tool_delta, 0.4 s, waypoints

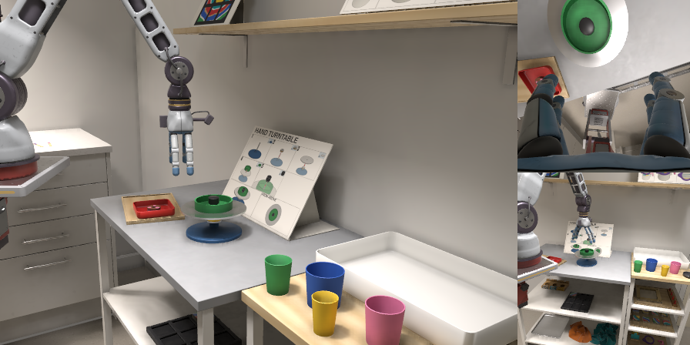R -210 303 1337, 0 100 0, 22 0 -97, 126, tips 19 -74 147, 18 74 147, -18 74 147, -18 -74 147. Base. Camera 523, 0 24 97, 100 -1 0

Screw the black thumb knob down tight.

done
